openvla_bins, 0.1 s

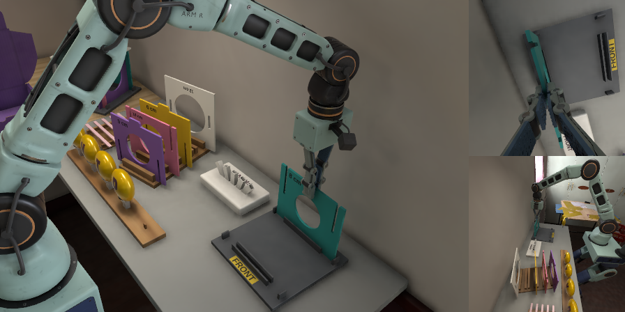R 162 66 884, -2 81 58, -81 33 -48, 4. Base. Camera 718, 2 -82 -58

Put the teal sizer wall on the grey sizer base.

128 128 128 128 128 128 35 128 128 128
